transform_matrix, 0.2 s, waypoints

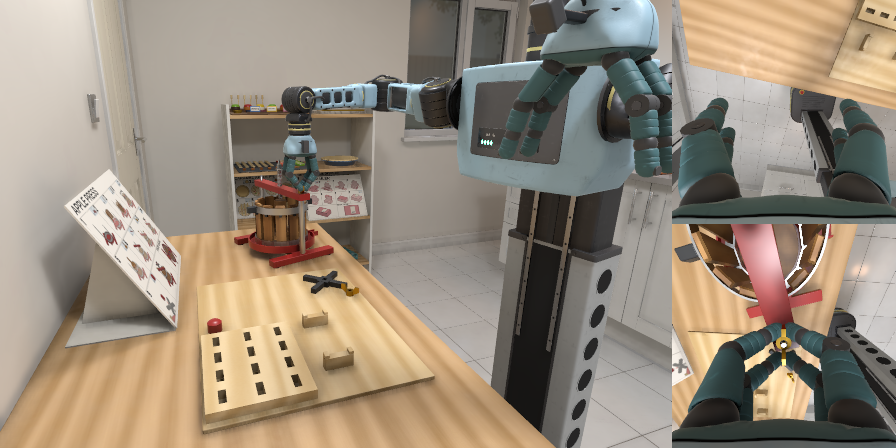R 331 -478 997, 0 0 -100, -99 14 0, 0, tips 19 -7 130, 19 7 131, -19 6 131, -19 -7 130. L 409 290 1167, 0 0 -100, 0 -100 0, 112, tips 19 66 131, 19 -66 131, -19 -66 131, -19 66 131. Base. Camera 814 512 1212, -49 -82 -28, -86 51 0
right matrix: -0.138 -0.990 -0.004 0.331 -0.990 0.138 0.000 -0.478 0.000 0.004 -1.000 0.997; gripper: 0.000; thumb: 0.019 -0.007 0.130; index: 0.019 0.007 0.131; middle: -0.019 0.006 0.131; ring: -0.019 -0.007 0.130
left matrix: 1.000 0.000 -0.001 0.409 0.000 -1.000 0.002 0.290 -0.001 -0.002 -1.000 1.167; gripper: 0.112; thumb: 0.019 0.066 0.131; index: 0.019 -0.066 0.131; middle: -0.019 -0.066 0.131; ring: -0.019 0.066 0.131
base: 0.000 0.000 0.000

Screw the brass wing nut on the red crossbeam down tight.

right matrix: -0.140 -0.990 -0.004 0.331 -0.990 0.140 0.000 -0.478 0.001 0.003 -1.000 1.004; thumb: 0.019 0.013 0.119; index: 0.019 -0.024 0.109; middle: -0.019 -0.025 0.108; ring: -0.019 0.023 0.110
left matrix: 1.000 0.000 -0.001 0.410 0.000 -1.000 0.000 0.291 -0.001 0.000 -1.000 1.167
